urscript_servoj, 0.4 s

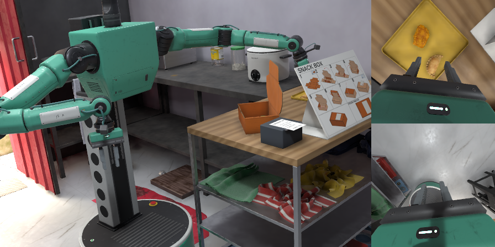R joints 11 71 -27 136 59 -93 78, 383 -361 43, 10 -7 -99, -46 -89 2, 34. L joints 55 80 -61 68 81 -61 16, 574 781 90, 35 17 -92, 47 -89 2, 62. Torso joints 610. Base. Camera 1541 -1185 629, -65 69 -32, 74 66 -10
servoj([0.1949, 1.2380, -0.4695, 2.3701, 1.0328, -1.6185, 1.3685]) # right
rq_move(176) # right
servoj([0.9634, 1.3976, -1.0614, 1.1883, 1.4169, -1.0597, 0.2856]) # left
rq_move(112) # left
set_torso([0.610])
set_base([0.000, 0.000, 0.0000])

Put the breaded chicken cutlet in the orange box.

servoj([0.1939, 1.2392, -0.4691, 2.3711, 1.0328, -1.6178, 1.3694]) # right
servoj([1.0740, 1.1968, -1.0040, 0.7460, 1.4010, -1.0827, -0.0315]) # left
set_base([0.000, 0.000, -0.0002])
